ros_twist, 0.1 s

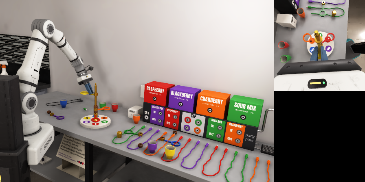R 458 -285 1078, -18 -44 -88, -92 38 0, 9. Base. Camera -1110 -522 1518, 97 -5 -26, -4 -100 5

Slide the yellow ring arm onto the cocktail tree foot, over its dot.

twist: {linear: {x: 0.003, y: 0.003, z: -0.156}, angular: {x: 0.00, y: 0.00, z: 0.00}}
gripper: {position: 0.000}
cmd_vel: {linear: {x: 0.000, y: 0.000}, angular: {z: 0.00}}
